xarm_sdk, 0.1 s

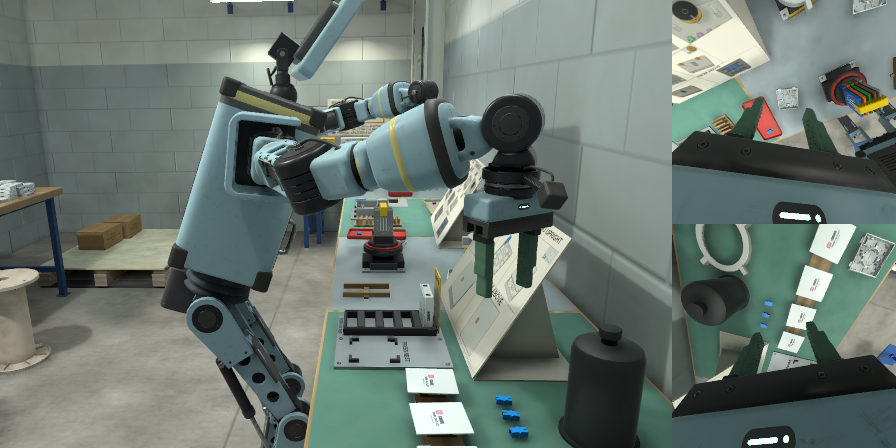R 339 -762 259, 1 0 -100, -94 -34 -1, 60. L 519 213 295, 2 0 -100, -77 -64 -2, 56. Base. Camera 36 -1383 506, 12 96 -24, 99 -13 -1
right.set_servo_cartesian([339.2, -762.3, 259.2, -179.5, -0.2, -70.3])
right.set_gripper_position(464)
left.set_servo_cartesian([518.8, 212.8, 295.2, -178.9, -0.7, -50.5])
left.set_gripper_position(432)
base.move(0.0, 0.0, 0.0)

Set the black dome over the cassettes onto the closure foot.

right.set_servo_cartesian([339.4, -762.3, 253.2, -180.0, 0.3, -70.4])
left.set_servo_cartesian([518.9, 212.8, 290.2, -179.4, -0.5, -50.5])
base.move(-0.1, 0.2, 0.0)
